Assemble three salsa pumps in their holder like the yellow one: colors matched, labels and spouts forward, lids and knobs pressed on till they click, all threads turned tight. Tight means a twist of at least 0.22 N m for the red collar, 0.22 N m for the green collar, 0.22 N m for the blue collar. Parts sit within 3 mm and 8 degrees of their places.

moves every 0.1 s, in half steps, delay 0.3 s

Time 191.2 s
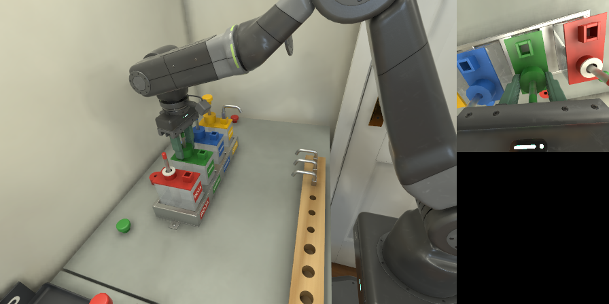C538 R464599383500600500451500413041e538504341

hold
hold
hold
R502498500500510500500
R502498500500522500500
R500498498500520500500
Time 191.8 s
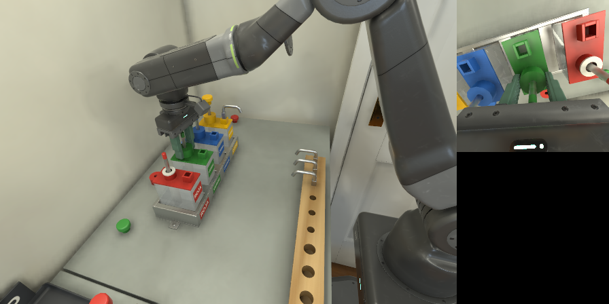C538 R464599383500600500451500413041e538504341

hold
hold
R502498498
hold
hold
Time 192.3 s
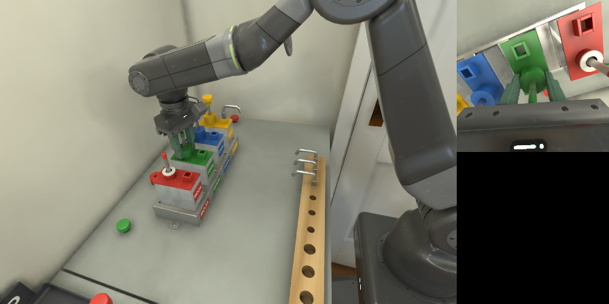C538 R464599383500600500444500417041e538504341

R500498500500498500500
R498498500500492500510
R500498500500492500500
hold
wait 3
R502478500
